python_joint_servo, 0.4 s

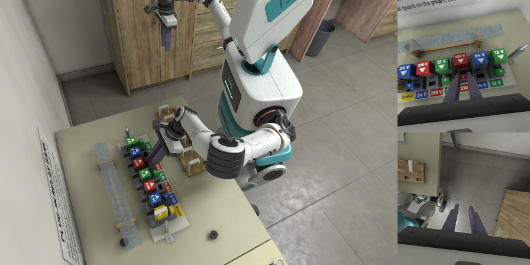R joints 150 79 -122 115 -69 110 22, 334 -391 192, 0 0 -100, 25 -97 0, 31. L joints 121 29 -125 127 -112 70 -65, 469 148 51, 52 12 -84, 23 -97 0, 21. Torso joints 217. Base. Camera 478 679 952, -20 -57 -80, -97 21 10
right.servo_j([2.618, 1.373, -2.138, 2.001, -1.199, 1.912, 0.382])
right.gripper.move(0.031)
left.servo_j([2.104, 0.508, -2.178, 2.209, -1.959, 1.218, -1.141])
left.gripper.move(0.021)
torso.move(0.217)
base.move(0.000, 0.000, 0.000)

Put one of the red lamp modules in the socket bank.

right.servo_j([2.617, 1.371, -2.138, 1.999, -1.198, 1.911, 0.382])
left.servo_j([2.094, 0.497, -2.180, 2.198, -1.952, 1.216, -1.167])
left.gripper.move(0.011)
